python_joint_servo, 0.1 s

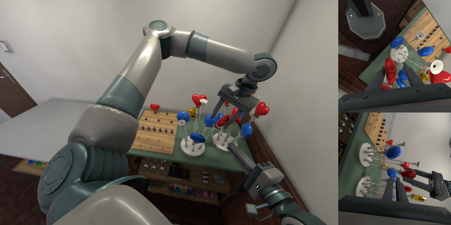R joints 10 2 -24 138 -141 66 -105, 500 86 240, 52 84 -12, 6 10 99, 9. L joints 119 30 -111 107 110 -90 69, 553 182 292, -3 20 -98, 2 98 20, 62. Torso joints 702. Base. Head 46 38. Camera 115 63 650, 54 57 -62, 72 -69 0
right.servo_j([0.182, 0.038, -0.417, 2.406, -2.456, 1.157, -1.839])
right.gripper.move(0.009)
left.servo_j([2.079, 0.527, -1.942, 1.863, 1.922, -1.566, 1.199])
left.gripper.move(0.062)
torso.move(0.702)
base.move(0.000, 0.000, 0.000)
head.move(0.806, 0.663)

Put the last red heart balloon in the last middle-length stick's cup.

right.gripper.move(0.010)
left.servo_j([2.087, 0.523, -1.935, 1.857, 1.933, -1.575, 1.197])
head.move(0.803, 0.663)
